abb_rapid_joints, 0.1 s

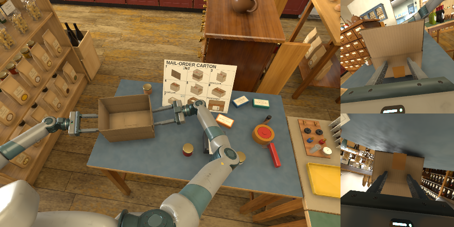R joints 54 43 -60 64 143 -77 74, 661 -199 106, -7 97 -23, -98 -11 -18, 70. L joints 51 47 -67 91 143 -41 83, 635 96 107, 15 -96 -22, -98 -11 -18, 70. Torso joints 748. Base. Camera 53 -287 1029, 57 0 -82, -2 -100 -2
T_ROB_R: MoveAbsJ [53.5,43.0,-59.7,64.1,143.3,-76.7,74.0], vmax, fine, tool0;
T_ROB_R: g_MoveTo 70.0;
T_ROB_L: MoveAbsJ [50.5,47.5,-67.4,91.0,143.1,-40.8,82.7], vmax, fine, tool0;
T_ROB_L: g_MoveTo 70.1;
Set_torso [748.4];
Set_base [0.0,0.0,0.0];

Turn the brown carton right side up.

T_ROB_R: MoveAbsJ [54.7,42.1,-63.5,62.2,144.0,-76.8,80.7], vmax, fine, tool0;
T_ROB_R: g_MoveTo 69.6;
T_ROB_L: MoveAbsJ [51.1,45.7,-68.7,87.7,142.1,-44.7,90.8], vmax, fine, tool0;
T_ROB_L: g_MoveTo 69.9;
Set_torso [749.8];
Set_base [-0.1,-0.2,0.0];
